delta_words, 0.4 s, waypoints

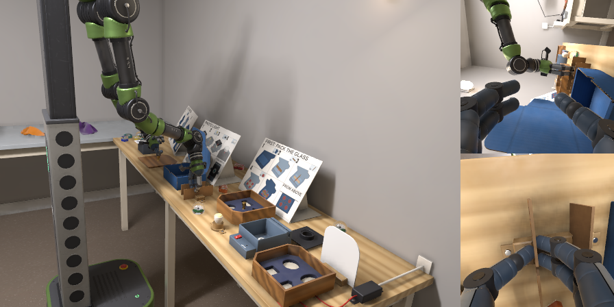R -130 659 1562, -5 99 10, -49 -11 86, 0, tips 0 -10 145, 12 5 147, -12 5 147. L -347 542 1847, 50 -11 -86, 5 99 -9, 40, tips 0 29 146, 12 -28 147, -12 -28 147. Base. Camera 714, 2 29 96, 100 -6 0

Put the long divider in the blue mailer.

R up 45 ccw 1t500512495i500490495m500490495 L right 0 close 1t500500499i500500500m500500500 B500500500
